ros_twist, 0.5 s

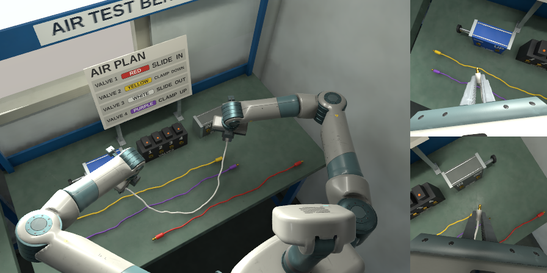R 630 -227 1029, 21 -17 -96, -64 -77 0, 15. L 632 233 1019, 24 14 -96, 48 -88 -1, 14. Base. Camera -8 328 2235, 47 -33 -82, -50 -86 5

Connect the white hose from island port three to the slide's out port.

right_twist: {linear: {x: 0.039, y: -0.087, z: -0.038}, angular: {x: -0.01, y: -0.02, z: 0.50}}
right_gripper: {position: 0.000}
left_twist: {linear: {x: 0.033, y: -0.235, z: -0.035}, angular: {x: 0.00, y: 0.00, z: -0.35}}
left_gripper: {position: 0.000}
cmd_vel: {linear: {x: 0.000, y: 0.000}, angular: {z: 0.000}}
